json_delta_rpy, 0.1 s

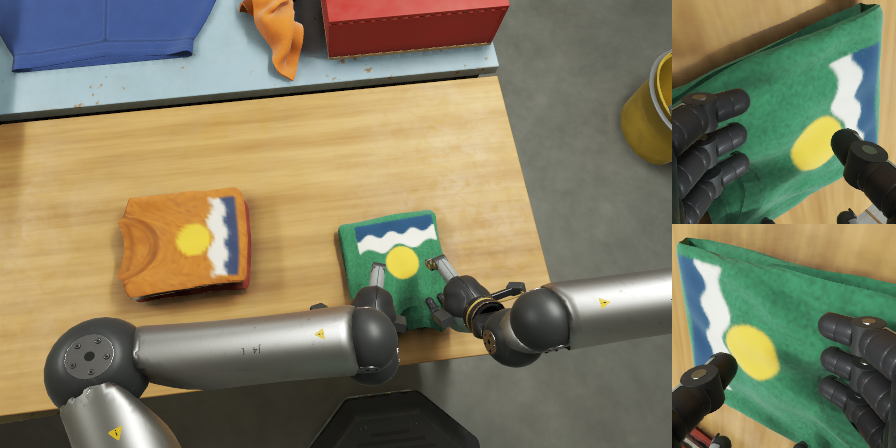R 485 -60 76, 48 16 -86, -83 -25 -50, 52, tips 0 -39 145, 23 29 146, 0 31 147, -23 29 147. L 485 61 77, 49 -15 -86, 82 -26 51, 53, tips 0 39 145, 23 -29 146, 0 -31 147, -23 -29 147. Base. Camera 360 150 913, 29 -4 -95, -11 -99 1

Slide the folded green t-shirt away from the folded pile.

{"right": {"position": {"x": 8.4, "y": 0.8, "z": -2.2}, "rotation": {"roll": -0.3, "pitch": 1.1, "yaw": 0.8}, "grip": 0.42}, "left": {"position": {"x": 8.0, "y": 0.4, "z": -3.5}, "rotation": {"roll": 0.3, "pitch": 0.9, "yaw": -0.8}}}
